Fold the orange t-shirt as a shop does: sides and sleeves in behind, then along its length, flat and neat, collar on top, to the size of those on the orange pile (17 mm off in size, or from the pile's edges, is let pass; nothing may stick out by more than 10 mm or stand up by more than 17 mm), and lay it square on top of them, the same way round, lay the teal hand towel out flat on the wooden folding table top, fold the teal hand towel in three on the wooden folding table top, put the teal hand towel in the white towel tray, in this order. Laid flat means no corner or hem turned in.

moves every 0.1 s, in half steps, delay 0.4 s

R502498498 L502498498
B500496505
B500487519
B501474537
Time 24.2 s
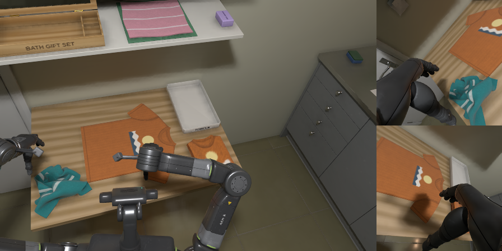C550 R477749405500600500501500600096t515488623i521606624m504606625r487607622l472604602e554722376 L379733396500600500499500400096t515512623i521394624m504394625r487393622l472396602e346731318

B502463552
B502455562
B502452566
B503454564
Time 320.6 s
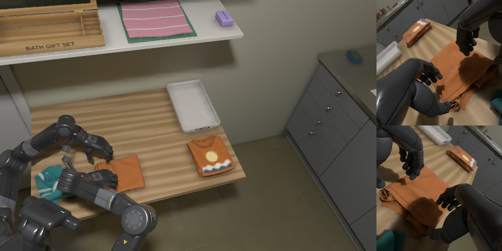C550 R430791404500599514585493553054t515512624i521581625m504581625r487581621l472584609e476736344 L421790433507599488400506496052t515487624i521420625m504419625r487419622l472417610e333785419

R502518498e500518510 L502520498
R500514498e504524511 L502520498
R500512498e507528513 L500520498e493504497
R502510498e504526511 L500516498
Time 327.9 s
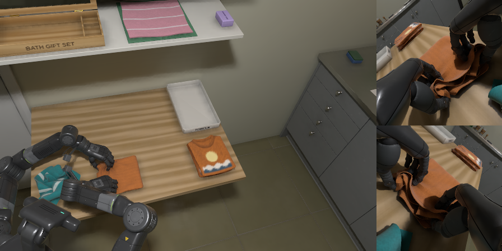C550 R430805406503598517583487554024t516532623i521567625m504573624r487568622l472569610e476746349 L423805431512598488401513505030t515475624i521431625m504428625r487431622l472431609e328794416

Rt502519492i499487496m500493499r500496499l500498500 Lt502484494i500512497m500507499r500504500
Ri500487496m500493499r500496500 Lt502484493i499513496m500507499r500504500l500502500
Rt501515494i499486496m500494499r500496500l500497500 Lt502483493i499514496m500508499r500504500l500502500
Rt501515493i499485495m500494499r500496500 Lt502482492m500508498r501504499l500503500
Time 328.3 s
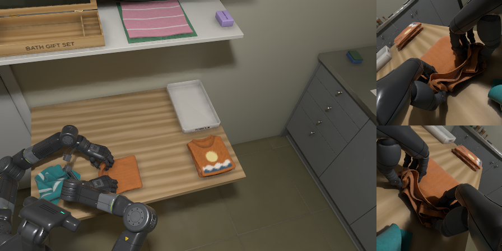C550 R430805406504598517583487554013t516539621i521563624m504571624r487567622l473567610e476746349 L423805431512598488401513505010t516460620i521438624m504432624r487434622l472433609e328794416

Rt501516493i499484495r500496500l500498500 Lt502481492i499515495m500508498r501504499
Ri500483494m500494498r500496500l500498500 Lm501509498r501504499l500502500
Rt502517492 Li499516495r500504500
Rm500494498r501494498l500498500 Lt502480491r500504500l500502500
Lm500509497r500504499
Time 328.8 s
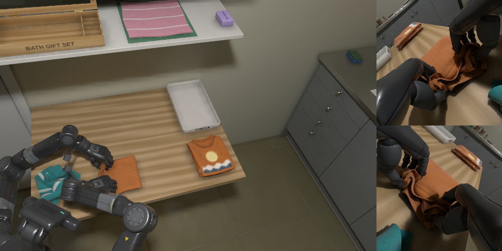C550 R430805406503598517583487554005t517544620i521563625m504565624r487564622l473564610e476746349 L423805431512598488401513505008t516459621i521439625m504435624r487437622l472438609e328794416

Lt502479490i500517494r500504499
Lt502478490m500509497r500504499l501501500
Rr500497499
Lr501504499
Rt501518491 Lt502478490
Ri498483494
L496508499l500501500
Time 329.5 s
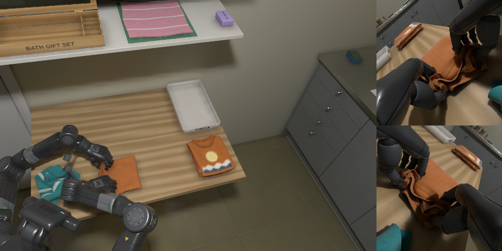C550 R430805406503598517583488554004t517544621i522563625m504564624r488560621l473561610e476746349 L423805431512598488401513505007t516460622i521439625m504436625r487440622l472441609e328794416

Lm500509497
hold
Ri500482494
hold
Rm500494499
Rl500499500
hold
Rm500494498
R499506496t501515494i499484495m500495499 L498506500t501481492i498516495m500508498
R499498496t500511496i499486496m500496499r500498500 L498498500t501484493i498514495m500507498
R499490496t501517492i499483494m500494498r500498499 L498490500t502479490i499517493m501509497r500504499
R501480496t501519491i499482494m500493498r500497499l500499500 L498482500t502477489i499518493m501510497l500501500
R501472496t502520490i499481493 L500472500t502476489
R501464494m500494498 L502466500500500502500
